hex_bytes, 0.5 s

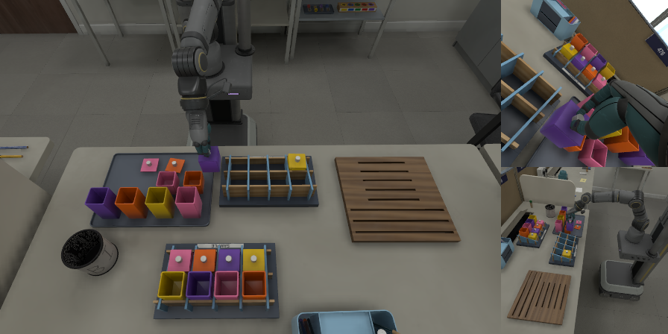R -116 545 410, 6 100 1, -2 1 -100, 3, tips 13 27 104, 13 48 105, 6 38 53. Base. Camera 694, -1 83 55, 100 1 0

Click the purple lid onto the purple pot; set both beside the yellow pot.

DB371783A80886F7F4FFF800800800800800800800800800800800800
